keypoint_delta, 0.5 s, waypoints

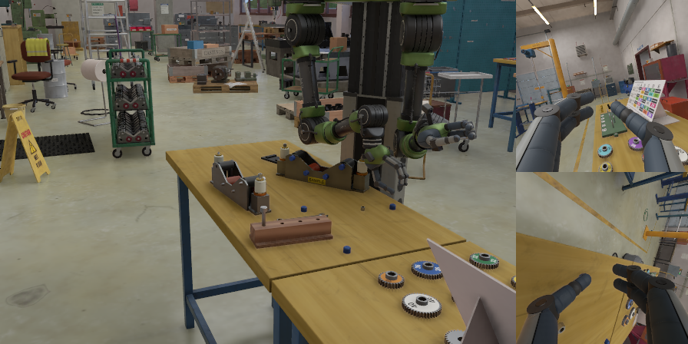R 433 528 1516, 47 67 -58, 53 -73 -42, 30, tips 0 -24 145, 12 23 146, -12 23 146. L 486 288 1192, 26 -23 -94, -90 31 -32, 23, tips 0 21 146, 12 -19 147, -12 -19 147. Base. Camera 595, 0 30 95, 100 0 0

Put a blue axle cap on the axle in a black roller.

R463518506550467495490457467t500500500i500500500m500500500 L500500500504499501496502498t500499499i500500500m500500500 B500500500
